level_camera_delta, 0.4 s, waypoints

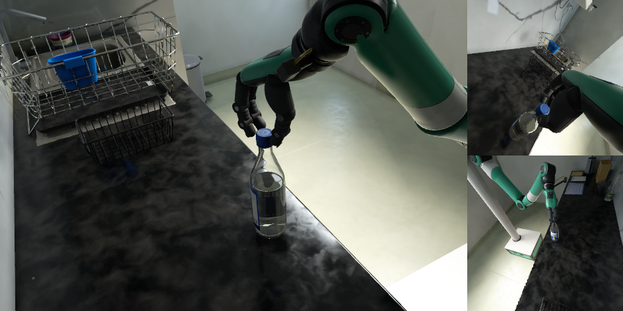R 18 361 568, -5 100 7, -65 -9 76, 30, tips 21 33 153, 35 82 155, 9 83 154. Camera 602, -6 58 81, 99 10 0

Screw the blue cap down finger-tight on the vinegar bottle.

R501501500499437500509t500496501i499505500m500504501
